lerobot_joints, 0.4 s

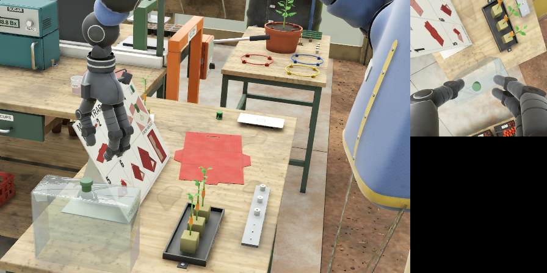R joints 118 5 -117 92 -64 27 37, 763 124 290, 0 0 -100, -77 64 1, 59, tips 0 -42 177, 15 40 178, -15 40 178. Torso joints 783. Base. Camera 507 1308 879, 2 -91 -42, -100 -5 7
{"j1.pos": 118.2, "j2.pos": 4.8, "j3.pos": -117.5, "j4.pos": 92.1, "j5.pos": -63.9, "j6.pos": 27.1, "j7.pos": 36.6, "grip.pos": 39, "thumb_x.pos": 0.0, "thumb_y.pos": -41.5, "thumb_z.pos": 176.6, "index_x.pos": 15.2, "index_y.pos": 40.1, "index_z.pos": 177.9, "middle_x.pos": -15.2, "middle_y.pos": 40.1, "middle_z.pos": 178.1, "t1.pos": 783.3, "forward.pos": 0.0, "left.pos": 0.0, "turn_left.pos": 0.0}

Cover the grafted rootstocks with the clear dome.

{"j1.pos": 120.3, "j2.pos": 0.0, "j3.pos": -122.4, "j4.pos": 87.0, "j5.pos": -58.9, "j6.pos": 31.4, "j7.pos": 9.8, "grip.pos": 39, "thumb_x.pos": 0.0, "thumb_y.pos": -41.6, "thumb_z.pos": 176.5, "index_x.pos": 15.2, "index_y.pos": 40.2, "index_z.pos": 177.8, "middle_x.pos": -15.2, "middle_y.pos": 40.2, "middle_z.pos": 178.1, "t1.pos": 782.4, "forward.pos": 0.0, "left.pos": 0.0, "turn_left.pos": 0.0}
